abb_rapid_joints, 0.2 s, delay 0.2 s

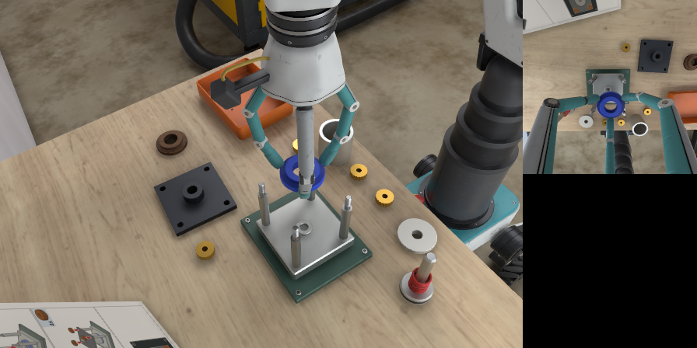R joints 117 9 -95 70 -71 96 1, 563 90 161, -1 -1 -100, -50 -87 1, 50, tips 0 -29 199, 28 16 199, -27 17 199. Torso joints 255. Camera 750 373 594, -26 -56 -79, -86 51 -8
MoveAbsJ [117.0,9.4,-94.7,70.2,-71.2,95.9,0.7], vmax, fine, tool0;
g_MoveTo 49.7;
Set_thumb [0.0,-29.3,198.9];
Set_index [28.0,16.5,199.1];
Set_middle [-27.4,16.5,199.4];
Set_torso [254.9];

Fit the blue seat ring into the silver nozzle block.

MoveAbsJ [110.1,10.1,-98.0,75.0,-76.6,88.1,3.2], vmax, fine, tool0;
g_MoveTo 34.9;
Set_thumb [0.0,-19.1,197.0];
Set_index [14.5,8.5,195.3];
Set_middle [-13.4,8.4,195.4];
